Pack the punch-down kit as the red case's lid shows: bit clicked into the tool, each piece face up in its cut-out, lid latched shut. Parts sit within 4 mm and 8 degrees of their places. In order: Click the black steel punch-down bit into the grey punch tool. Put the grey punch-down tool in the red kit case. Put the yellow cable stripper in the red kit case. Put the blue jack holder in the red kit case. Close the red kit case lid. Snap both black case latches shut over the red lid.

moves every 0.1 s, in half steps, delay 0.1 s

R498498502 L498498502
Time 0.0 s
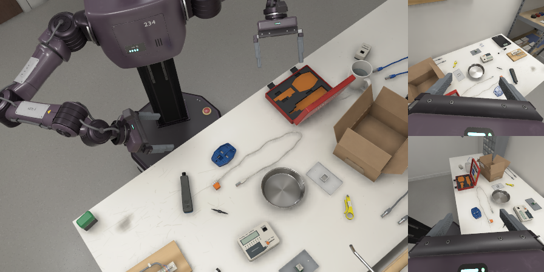C561 R449771404576558529539496408110e333751420 L537750444506562422400505496110e529737568

R498494502 L498494502
R498484502e502484498 L498484502e502484498
R498468502e502470500 L498468502e502468498
R498456502e502460498 L498454504e504458496
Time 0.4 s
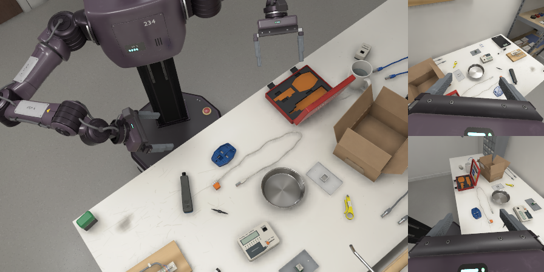C561 R449767404576558529539496408110e333747420 L537746444506562422400505496110e529734567

R498450504e502456498 L498450504e505456494
R498454502e502460498 L498454502e506458497
R498460502e502462498 L498460502e504460496
R498460502e502460500 L498458502e502458498
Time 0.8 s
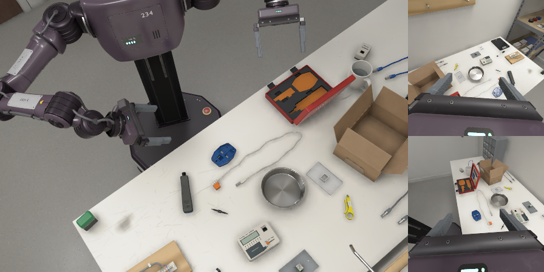C561 R449757404576558529539496408110e333738419 L537736444506562422400505496110e529725567

R498458502e500458500 L498456502e502456498
R498462502e500462500 L498462502e502460498
R498466502e502466500 L496466502e502464498
R498464502e502466498 L498464502e502464498
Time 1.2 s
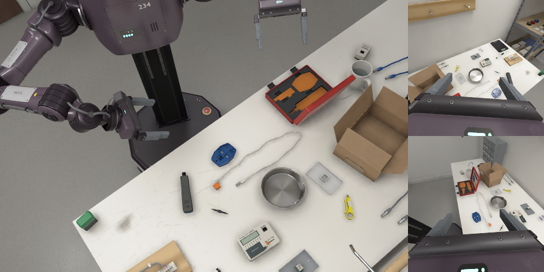C561 R449749404576558529539496408110e333729420 L537728444506562422400505496110e529716567

R498468502e502468500 L498468502e502468498
R498470502e502470500 L498468502e504468496
R498474502e500468500 L498472502e502464502
R498484502e500478500 Le500476502
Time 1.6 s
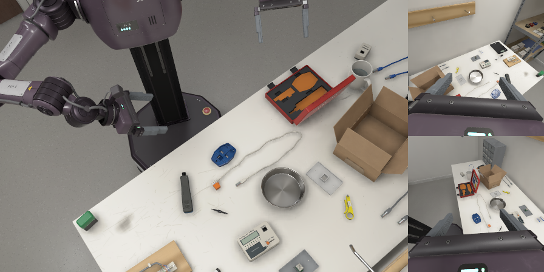C561 R449742404576558529539496408110e333722420 L537721444506562422400505496110e529709567

R498496504 L498496504
hold
L498496502
hold
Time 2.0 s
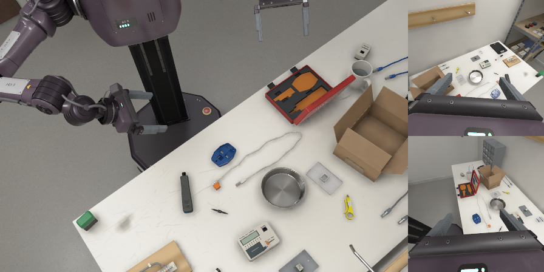C561 R449742404576558529539496408110e333722420 L537721444506562422400505496110e529708568

hold
B503500501
B510499502
B519497504
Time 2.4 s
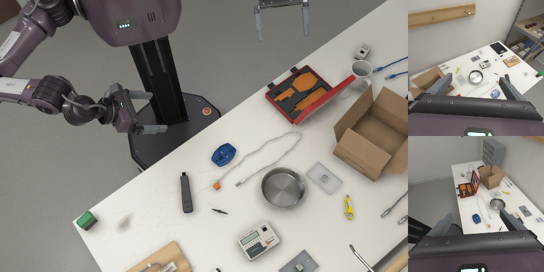C561 R450742403576558529539495408110e333722418 L537721443506561421400505496110e529708566

B528496506
B536495507
B542495508
B546494510
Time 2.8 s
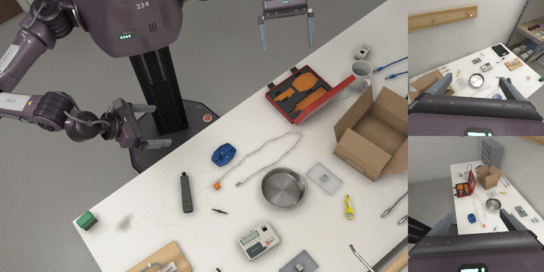C561 R453742388575558531541496409110e337722401 L540721430508562422400505494110e530708553

B549494511
B551493511
B551493511
B550494511
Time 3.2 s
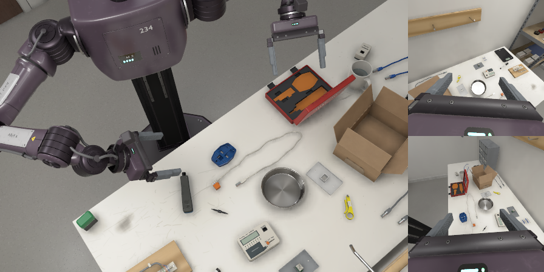C561 R460742366574558533544496410110e343722375 L545721411511562422401505490110e530708534

B548494510
B545494509
B539495508
B533496507
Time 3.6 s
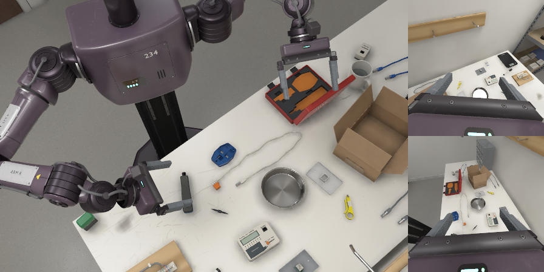C561 R467742347573558536546496412110e349722353 L551721394513562423401505487110e532708518

B526497505
B517498504
B508499502
hold
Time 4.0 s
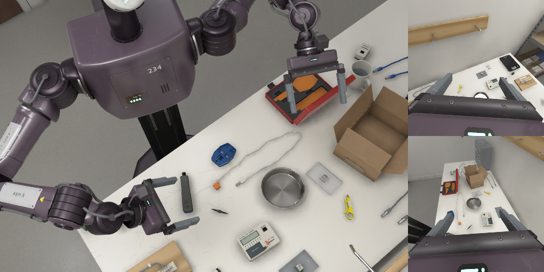C561 R470742340573558537548496412110e352722344 L553721388514562423401505486110e532708511

hold
R498498502
hold
hold
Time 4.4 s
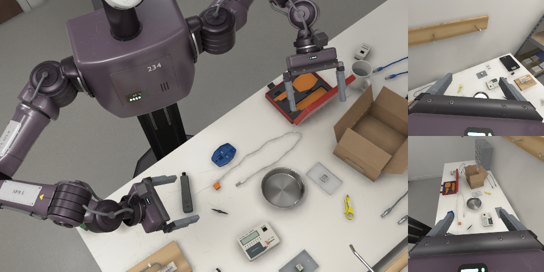C561 R469742341573558536548495412110e352722344 L553721389514562422401505486110e533708511

hold
hold
hold
R499516510500504500460 L504484504
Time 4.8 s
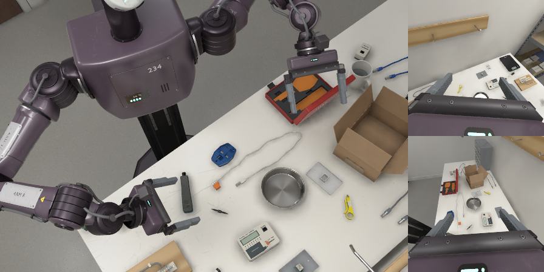C561 R470742340573558536548496412110e352722344 L553721388514562423401505486110e533708511

R501540514500510502460 L512470501
R502566520500516504460 L520454500
R503584526500522504500 L526442501
R505592531500524504460 L528440503
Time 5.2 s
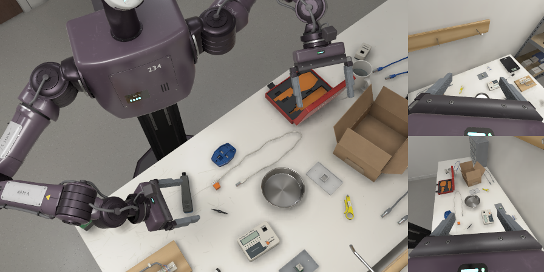C561 R471756344575560528537497407084e348728348 L558712388514562423401505486110e536705508

R505596533500524504460 L524446504
R505596533500524504460 L518458504
R503598532500526504466 L512468501
R503598530500526504500 L506480501
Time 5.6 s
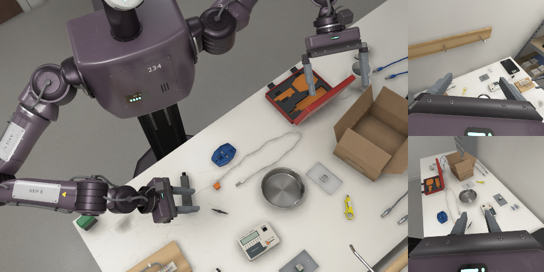C561 R472777351576563514519498402027e345737352 L563702389514562423401505486110e540700505

R503598530499524506500 L502490500
R503596530499524506500 L500494502
R503598532502526504500
R503598532502526504500
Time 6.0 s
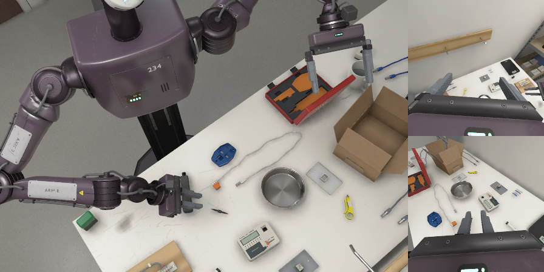C561 R474800358575566499500499400022e346748358 L563701389514562423401505486110e540700504

R503596532500524504500
R503596530500524504500e515548528
R503596530502524504500
R501586526502522504500
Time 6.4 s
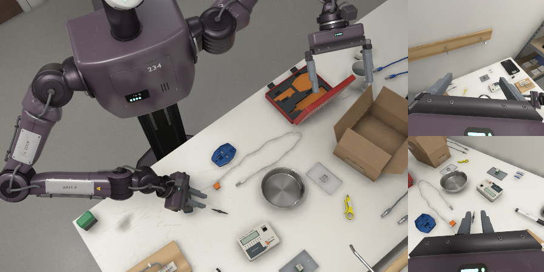C561 R475821365571569487482499402022e349759364 L563701389514562423401505486110e540699504

R500572524502518502500
R500556518500514502500
R501542514500512502500
R499524508500508500500
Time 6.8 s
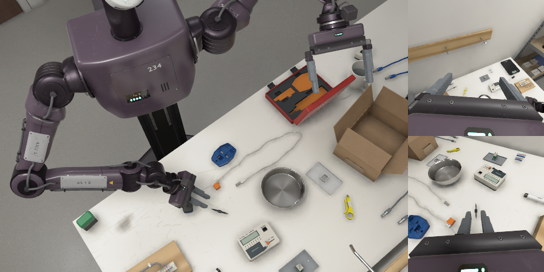C561 R475835369567571479471500404022e353766369 L563701389514562423401505486110e540699504

R500512504
hold
hold
R498498502
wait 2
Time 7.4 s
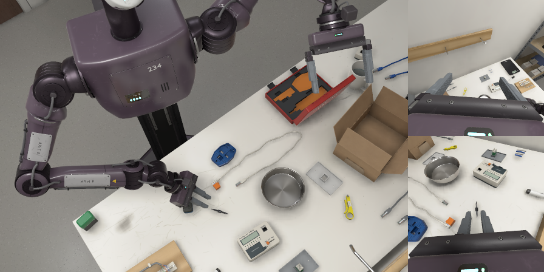C561 R475836369567571478469500405022e354767370 L563701389514562423401505486110e540699504

hold
hold
R496498502 L494496503
hold
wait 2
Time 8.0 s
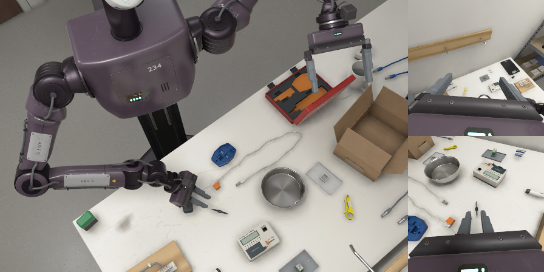C561 R475836369567571478469500405022e353767370 L563701389514562423401505486110e540699504

R498498502
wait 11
R504516498500502500500
R513534495
R519546494500502500500
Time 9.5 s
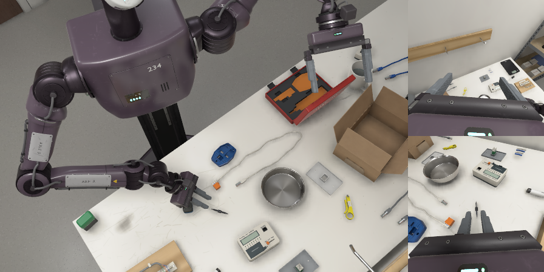C561 R476840369567571478469500405022e356769371 L563701389514562423401505486110e540699504

R521550494
R517544494500502500500
R513532495
R506518497
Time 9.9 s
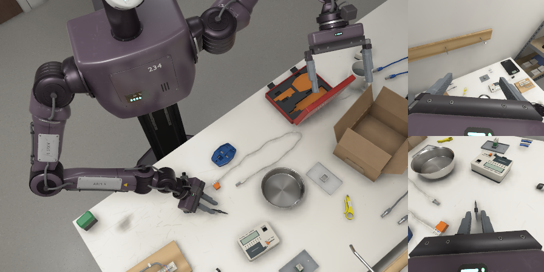C561 R481850367567571477467500405022e363773372 L563701389514562423401505486110e540699504

R502508498
R500502500
hold
hold
R498498502500500500478
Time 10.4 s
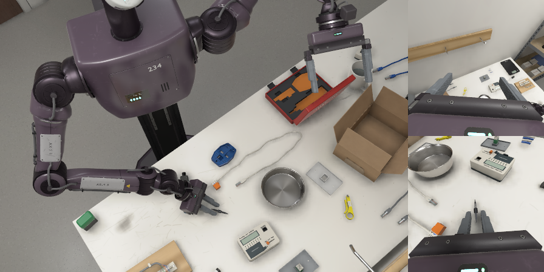C561 R481851367567571477467500405022e363773372 L563701389514562423401505486110e540699504

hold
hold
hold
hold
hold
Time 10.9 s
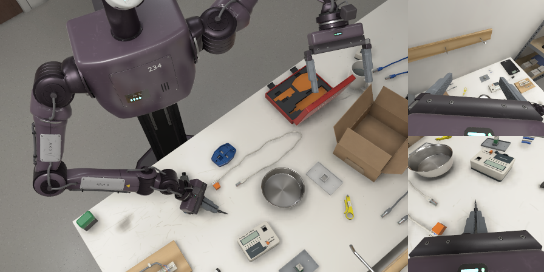C561 R481851367567571477467500405003e363773372 L563701389514562423401505486110e540699504

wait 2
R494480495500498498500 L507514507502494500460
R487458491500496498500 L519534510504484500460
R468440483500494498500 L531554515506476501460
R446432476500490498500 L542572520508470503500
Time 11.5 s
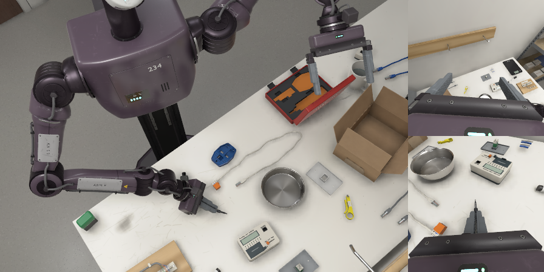C561 R480845365568570478469500405004e358769370 L566706390520563425402505478106e538700506

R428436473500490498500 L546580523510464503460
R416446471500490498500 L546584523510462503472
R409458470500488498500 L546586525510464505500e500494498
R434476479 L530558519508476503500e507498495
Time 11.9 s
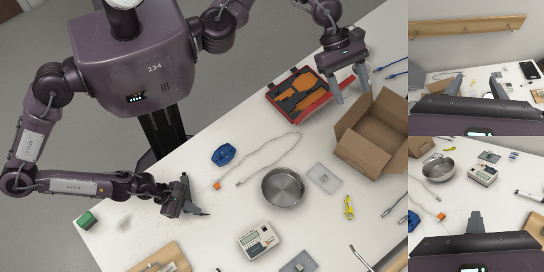C561 R463832359570570483477500403000e340754368 L577725395536569437411504454056e536699507

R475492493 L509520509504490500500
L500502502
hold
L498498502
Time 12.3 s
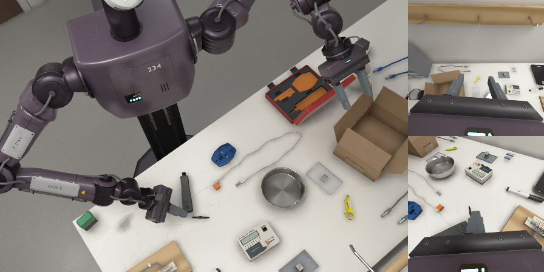C561 R457830357570569485479501402000e338752368 L580730396540571442415504447056e537699507

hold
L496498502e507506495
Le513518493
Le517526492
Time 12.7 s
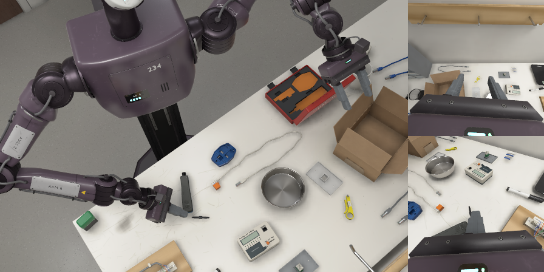C561 R457830357570569485479501402000e338752368 L580730396540571442415504447056e538701506

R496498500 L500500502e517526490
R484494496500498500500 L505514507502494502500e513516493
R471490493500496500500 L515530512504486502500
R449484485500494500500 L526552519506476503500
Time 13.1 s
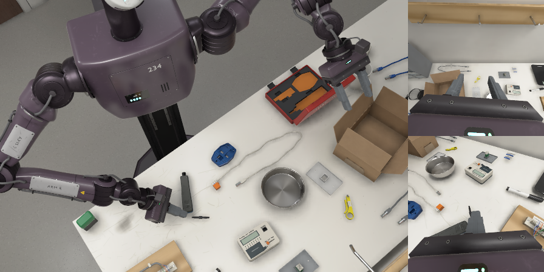C561 R455829356570570486480501402000e336749368 L581733397541572444417504444056e540704505

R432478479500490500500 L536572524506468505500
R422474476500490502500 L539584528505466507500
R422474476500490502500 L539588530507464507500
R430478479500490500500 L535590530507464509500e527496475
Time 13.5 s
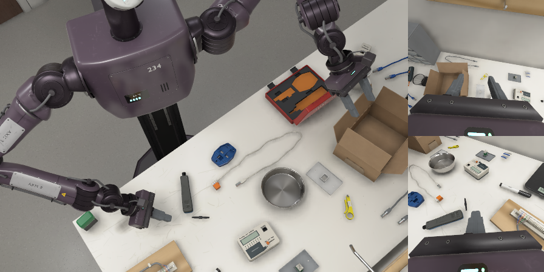C561 R441824351571570490486500401000e326736372 L590749402549576458432504427056e542701503

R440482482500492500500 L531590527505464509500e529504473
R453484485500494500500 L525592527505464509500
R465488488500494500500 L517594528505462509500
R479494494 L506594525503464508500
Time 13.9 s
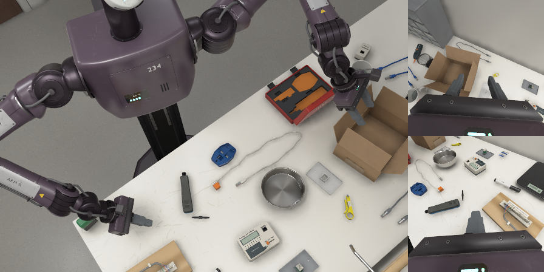C561 R429821347571570494492500400000e321729376 L596770408553582476455503411056e549701496

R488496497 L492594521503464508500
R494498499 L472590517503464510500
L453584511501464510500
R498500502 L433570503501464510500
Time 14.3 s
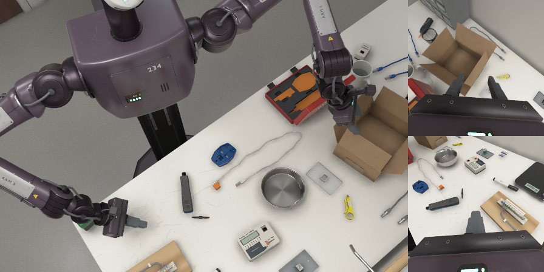C561 R426820346571570495493500400000e321728376 L593791412551586493481503402056e557705485

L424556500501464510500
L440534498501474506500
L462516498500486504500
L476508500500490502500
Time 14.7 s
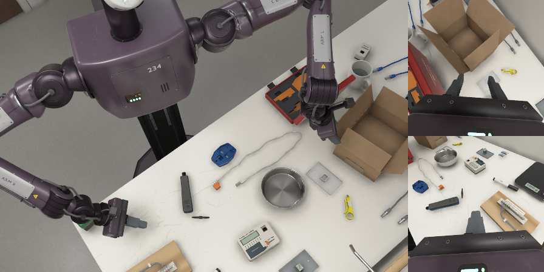C561 R426820346571570495493501400000e321728376 L580802411546589504503503400056e562711475

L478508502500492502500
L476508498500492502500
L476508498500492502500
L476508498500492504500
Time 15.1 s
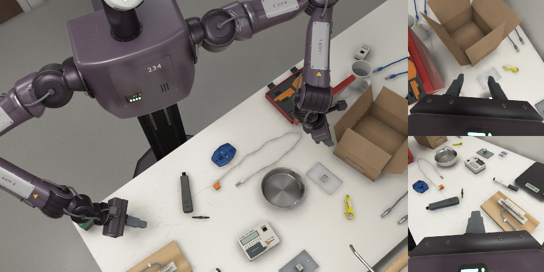C561 R426820347571570495493500400000e321728376 L575804411544589506509502400056e564713470

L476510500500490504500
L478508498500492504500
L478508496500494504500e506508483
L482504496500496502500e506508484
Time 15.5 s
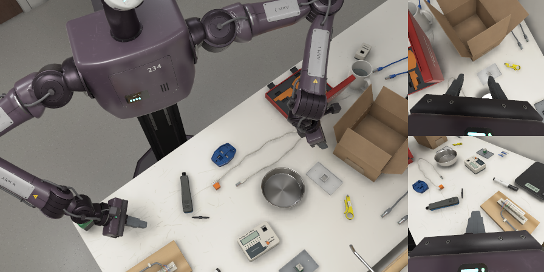C561 R426820346571570495493500400000e321727376 L570806410541591509515502401056e565715467

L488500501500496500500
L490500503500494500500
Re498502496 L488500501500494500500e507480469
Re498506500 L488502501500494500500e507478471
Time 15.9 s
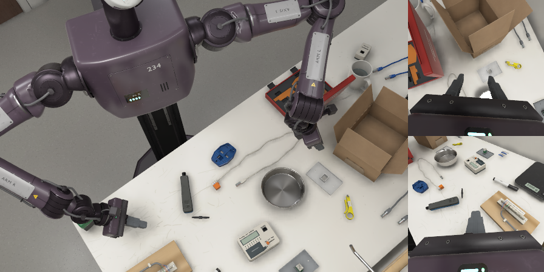C561 R426820347571570495493500400000e321727376 L567807410540591510519502402056e565715464

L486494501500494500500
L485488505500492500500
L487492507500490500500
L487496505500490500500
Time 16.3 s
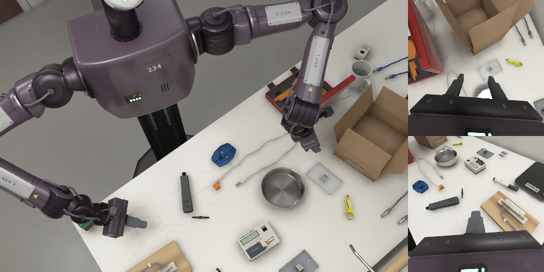C561 R426820347571570495493500400000e321727376 L565808409539591511522502402056e566713460

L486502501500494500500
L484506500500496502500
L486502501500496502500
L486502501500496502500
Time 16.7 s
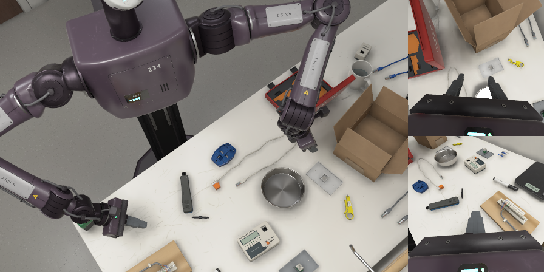C561 R426820346571570495493500400000e321727376 L562809409538592513527502404056e567711456

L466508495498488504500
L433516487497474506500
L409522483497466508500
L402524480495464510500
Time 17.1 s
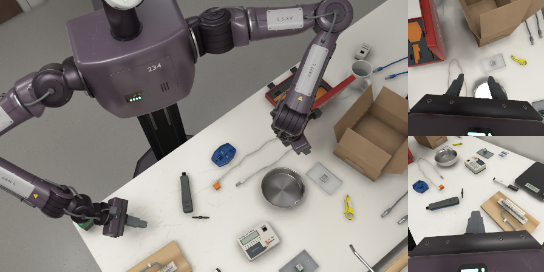C561 R426820347571570495493500400000e321727376 L551811407533593516540502408056e567710442

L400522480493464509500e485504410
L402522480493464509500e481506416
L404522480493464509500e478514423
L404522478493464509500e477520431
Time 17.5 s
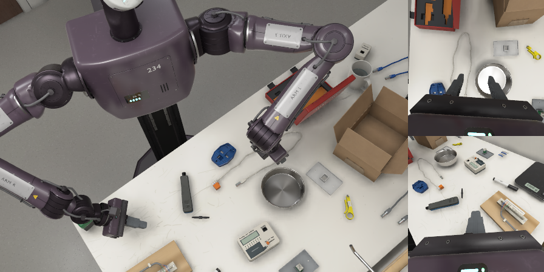C561 R426820347571570495493501400000e321727376 L529817401522596519563501422056e563712423

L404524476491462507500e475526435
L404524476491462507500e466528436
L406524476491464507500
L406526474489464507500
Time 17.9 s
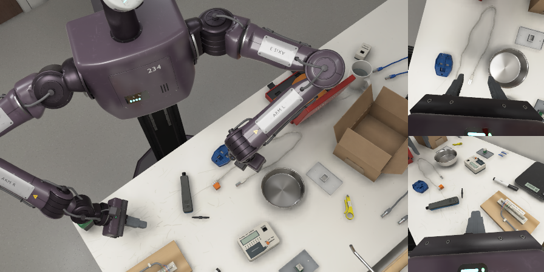C561 R426820346571570495493500400000e321727376 L508822396511598518582501443056e556718409

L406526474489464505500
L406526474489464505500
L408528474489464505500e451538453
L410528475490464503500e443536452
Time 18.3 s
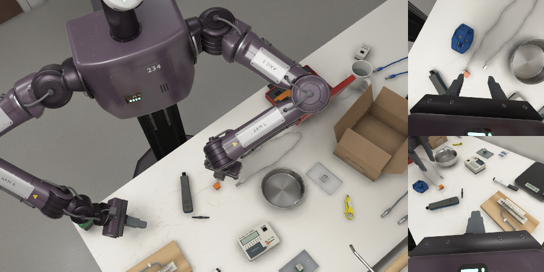C561 R426820346571570495493501400000e321727376 L487828389504599513595501468056e546727397

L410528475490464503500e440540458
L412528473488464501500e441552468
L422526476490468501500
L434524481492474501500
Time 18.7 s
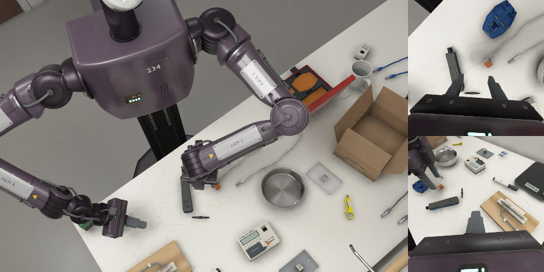C561 R426820346571570495493501400000e321727376 L467835383500600506600500495056e532738389

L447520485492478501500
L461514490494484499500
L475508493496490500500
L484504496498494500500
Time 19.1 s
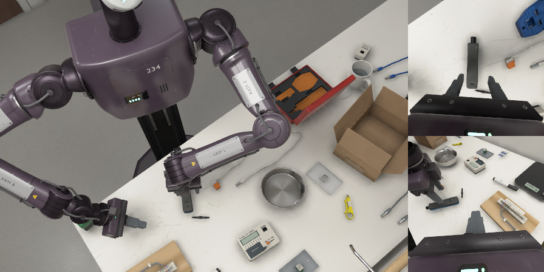C561 R426820346571570495493500400000e321727376 L456839380500600501600500510056e524743386

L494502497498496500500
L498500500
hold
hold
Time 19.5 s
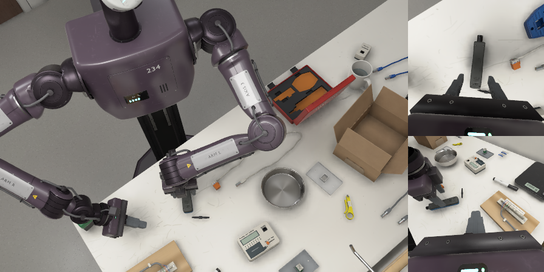C561 R426820346571570495493501400000e321727376 L455840379500600500599500512056e523743386

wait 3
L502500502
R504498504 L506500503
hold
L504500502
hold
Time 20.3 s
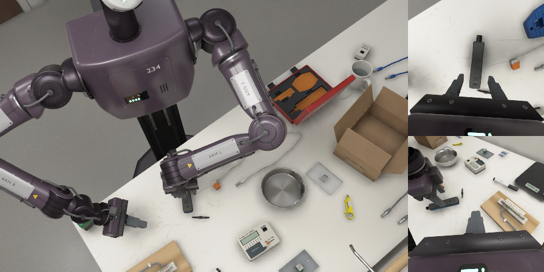C561 R426820347571570495493500400000e321728376 L455840379500600500599500512056e523743386

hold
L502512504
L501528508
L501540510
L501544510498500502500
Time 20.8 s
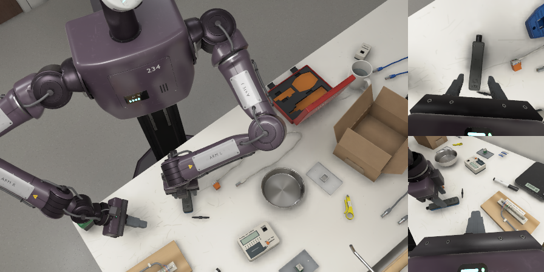C561 R426820347571570495493501400000e321728376 L455844380500600501599500512056e522746388

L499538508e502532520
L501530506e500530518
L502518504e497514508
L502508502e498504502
